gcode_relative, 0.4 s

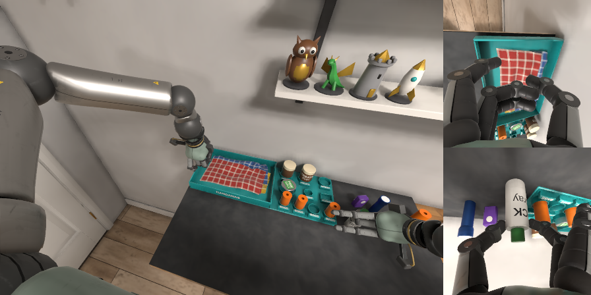R 538 -308 83, 58 27 -77, -42 91 0, 31, tips 0 -25 145, 23 92 138, 0 24 146, -23 94 136. L 578 241 116, 31 0 -95, 95 -1 31, 0, tips 0 22 137, 23 -32 146, 0 20 110, -23 20 110. Base. Camera 133 25 651, 69 22 -69, 31 -95 0

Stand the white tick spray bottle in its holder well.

T1 G91 G1 X1.8 Y0.2 Z11.0 A0.0 B0.0 C0.0 S16.9
T1 M100 (index) 0.0 -3.2 2.3
T1 M100 (ring) 0.0 -8.1 4.7
